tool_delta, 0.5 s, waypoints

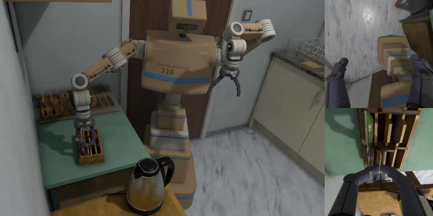R -271 847 939, 9 98 -19, 94 -3 33, 0, tips 0 -6 145, 0 8 146. L 366 599 1115, 0 100 0, -100 0 0, 126, tips 0 75 146, 0 -74 147. Base. Camera 937, 6 54 84, 99 -10 0

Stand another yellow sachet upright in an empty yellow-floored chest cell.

R500501502499500500500t500521488i500469480 L500500500500500500500 B500500500
